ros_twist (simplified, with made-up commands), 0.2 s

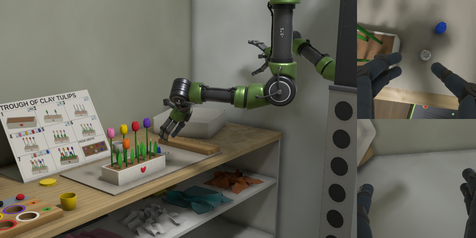R 572 -253 372, 99 -7 -12, 12 0 99, 126, tips 0 -75 146, 12 74 147, -12 74 147. L 474 348 122, 47 11 -87, 22 -98 0, 43, tips 0 31 146, 12 -30 147, -12 -29 146. Base. Camera -872 1472 611, 73 -64 -23, -66 -75 0

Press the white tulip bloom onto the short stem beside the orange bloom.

right_twist: {linear: {x: 0.002, y: 0.000, z: -0.001}, angular: {x: 0.00, y: 0.00, z: 0.00}}
right_gripper: {position: 0.126}
right_thumb: {thumb_x: 0.000, thumb_y: 0.000, thumb_z: 0.000}
right_index: {index_x: 0.000, index_y: 0.000, index_z: 0.000}
right_middle: {middle_x: 0.000, middle_y: 0.000, middle_z: 0.000}
left_twist: {linear: {x: 0.069, y: -0.059, z: -0.123}, angular: {x: 0.03, y: -0.01, z: -0.20}}
left_gripper: {position: 0.043}
left_thumb: {thumb_x: 0.000, thumb_y: 0.000, thumb_z: 0.000}
left_index: {index_x: 0.000, index_y: 0.000, index_z: 0.000}
left_middle: {middle_x: 0.000, middle_y: 0.000, middle_z: 0.000}
cmd_vel: {linear: {x: 0.000, y: 0.000}, angular: {z: 0.00}}
